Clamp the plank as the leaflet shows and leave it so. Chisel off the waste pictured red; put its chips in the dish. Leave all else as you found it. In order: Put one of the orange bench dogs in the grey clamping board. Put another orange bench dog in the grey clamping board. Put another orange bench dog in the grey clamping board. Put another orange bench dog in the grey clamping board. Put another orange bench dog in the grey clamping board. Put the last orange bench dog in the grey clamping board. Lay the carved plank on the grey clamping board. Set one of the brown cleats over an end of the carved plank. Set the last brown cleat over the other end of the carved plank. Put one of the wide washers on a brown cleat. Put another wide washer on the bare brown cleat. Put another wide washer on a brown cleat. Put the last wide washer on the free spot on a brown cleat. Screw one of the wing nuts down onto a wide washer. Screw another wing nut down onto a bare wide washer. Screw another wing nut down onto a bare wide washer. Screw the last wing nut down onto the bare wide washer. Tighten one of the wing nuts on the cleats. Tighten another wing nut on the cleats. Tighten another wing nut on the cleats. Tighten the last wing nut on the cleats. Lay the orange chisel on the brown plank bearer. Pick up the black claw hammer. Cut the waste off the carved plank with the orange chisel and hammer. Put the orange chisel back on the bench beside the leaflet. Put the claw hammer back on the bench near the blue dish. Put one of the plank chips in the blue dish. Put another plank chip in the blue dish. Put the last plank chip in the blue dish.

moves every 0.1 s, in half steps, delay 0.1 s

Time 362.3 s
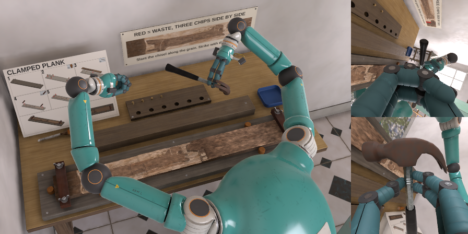C550 R534780526465561429475421444008t500486645i512511646m488511647e610787541 L453766508565551556533414539000t500479626i512528579m488528579e434770411

R554530580526486486500e504460498 L488510451490500510500t500522511i500460536m500462536
R552530576527486489500 L489508452492502509500t500516508i500459537m500462535
R551526571526486491500 L492506456493502510500t500517508i500460536m500462536
R550524568526488491500e526416484 L490508457493500510500i500459537m500462535
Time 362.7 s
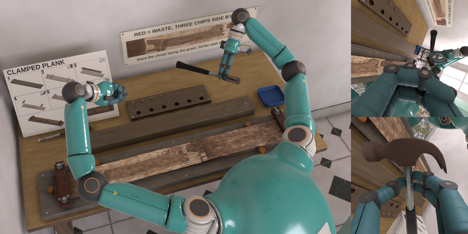C550 R545788543477576439476435428008t500486645i512511646m488511647e613777540 L450768498561559553540420544000t500479626i512528579m488528579e433768403

R554526573526488491500e517422482 L490508454492500509500t500518508i500460536m500462536
R559530581527486492500e510442482 L489510449490500510500i500460537m500462535
R559534584530484491500e500464490 L489510449490500510500t500520510i500460536m500462536
R561532585530484491500e497480493 L487510448490500510500t500525514i500460537m500462535
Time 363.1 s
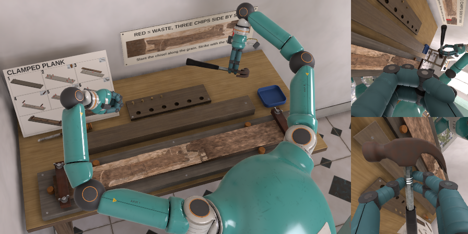C550 R558795561487587453481451415008t500486645i512511646m488511647e615764536 L448770488556567549545426549000t500476623i512528579m488528579e432767395

R560532582530484491500 L487510448490500510500t500520511i500460536m500462536
R559534581532484493500 L487510448490502510500i500460537m500462535
R558534583531484494500 L489508449490502510500t500520510i500460536m500462536
R558534583529484496500 L489510449490500510500i500460537m500462535
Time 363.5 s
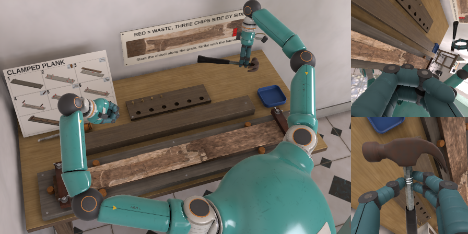C550 R571803579496596472490472405008t500486645i512511646m488511647e616764536 L445773476551574544551433554000t500476624i512528579m488528579e432766387

R557536580531484497500 L488510446490500510500t500521511i500460536m500462536
R557540580533484498500 L488510446490500510500t500519511i500460537m500462535
R552550574531486497500e527510496 L490510447490500510500t500519510i500460536m500462536
R545566562528488497500 L489510449490500510500i500460537m500462535
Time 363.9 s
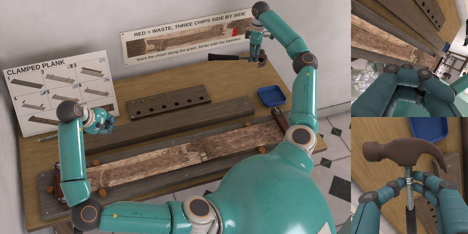C550 R583813597499600494501494400008t500486645i512511646m488511647e620767536 L443775465544581539556441558000t500475624i512528579m488528579e433766379

R530584542517492500500 L487508448490500510500t500520510i500460536m500462536
R516598526507496500500 L489508449490500510500i500460537m500462535
R505604511 L489510452490502510500t500521511i500460536m500462536
R499598502 L488510453490502508500i500460537m500462535
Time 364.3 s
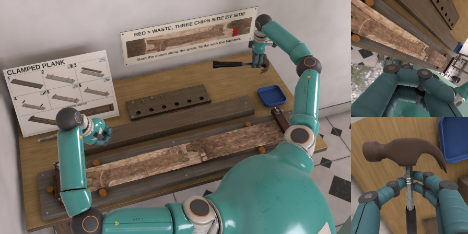C550 R587834603499600501505501400008t500486645i512511646m488511647e624775537 L440778454538586533560450562000t500476624i512528579m488528579e434765372

R498576499 L491508460493500507500t500525514i500460536m500462536
R498554499 L494506467493500507500t500520510i500460537m500462535
R500534500 L494504474494500505500i500460536m500462536
R500522500 L495502479i500460537m500462535
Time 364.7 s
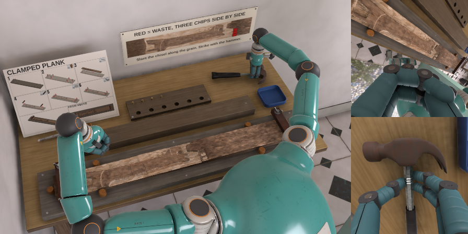C550 R587848603499600501505501400008t500486645i512511646m488511647e624780538 L438779446533590529563456565000t500476624i512528579m488528579e436765367

R500510500 L498502489499500502500i500460536m500462536
Lt500521511i500460537m500462535
Lt500525514i500460536m500462536
Lt500522512i500460537m500462535
